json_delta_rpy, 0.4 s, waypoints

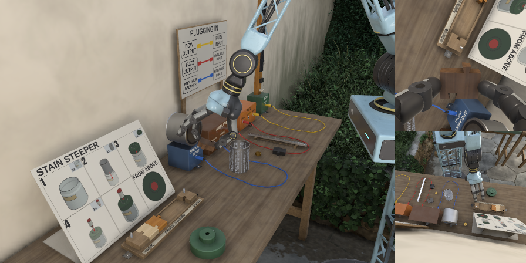R 644 112 233, 39 7 -92, 91 8 40, 49, tips 0 -38 175, 30 95 176, 0 35 178, -30 94 176. Camera 452 1069 690, 21 -89 -40, -97 -22 -3

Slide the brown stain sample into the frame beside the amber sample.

{"arm": {"position": {"x": 28.0, "y": 29.3, "z": -8.4}, "rotation": {"roll": -11.2, "pitch": 0.0, "yaw": 27.6}, "grip": 0.23, "thumb": {"thumb_x": 0.0, "thumb_y": 20.4, "thumb_z": -5.7}, "index": {"index_x": 0.0, "index_y": -0.2, "index_z": 0.1}, "middle": {"middle_x": 0.0, "middle_y": -30.1, "middle_z": -10.0}, "ring": {"ring_x": 0.0, "ring_y": 0.1, "ring_z": -0.1}}}
